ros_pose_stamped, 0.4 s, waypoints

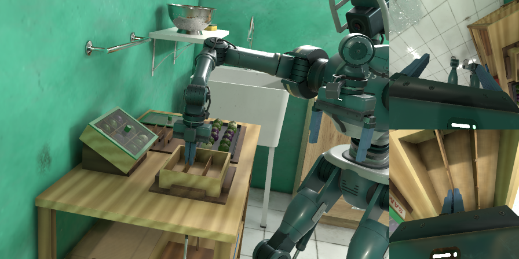R 486 -262 820, 1 0 -100, -65 76 -1, 2. L 476 223 1030, 0 0 -100, 0 -100 0, 110. Base. Camera 1286 724 1318, -61 -74 -30, -79 61 9
right_pose: {position: {x: 0.4857, y: -0.2616, z: 0.8197}, orientation: {x: -0.348, y: 0.937, z: -0.002, w: 0.002}}
right_gripper: {position: 0.0022}
left_pose: {position: {x: 0.4762, y: 0.2229, z: 1.0301}, orientation: {x: -1.000, y: 0.000, z: 0.000, w: 0.000}}
left_gripper: {position: 0.1100}
base: {forward: 0.0000, left: 0.0000, turn_left: 0.000}

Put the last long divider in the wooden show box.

right_pose: {position: {x: 0.4857, y: -0.2616, z: 0.8083}, orientation: {x: -0.348, y: 0.937, z: -0.002, w: 0.002}}
right_gripper: {position: 0.0002}
base: {forward: -0.0001, left: -0.0001, turn_left: 0.000}
